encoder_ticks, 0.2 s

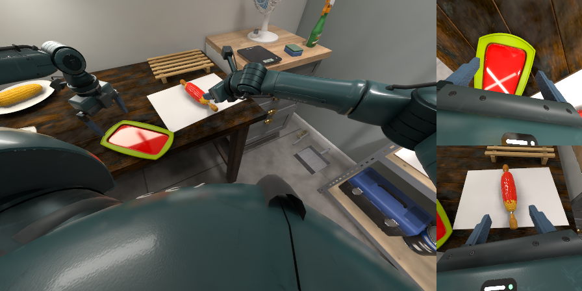R joints 88 5 -96 83 -128 37 35, 548 186 135, 51 65 -57, 84 -51 16, 75. L joints 24 100 -34 108 93 -78 -76, 341 502 77, 1 4 -100, 100 2 1, 110. Torso joints 323. Camera 99 23 442, 56 19 -80, 32 -95 0
3050,2105,958,2990,594,2470,2442,75,2326,3186,1658,3275,3109,1159,1181,110,323

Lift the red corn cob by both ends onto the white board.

3050,2105,958,2990,594,2470,2442,75,2324,3185,1655,3274,3106,1162,1183,110,323
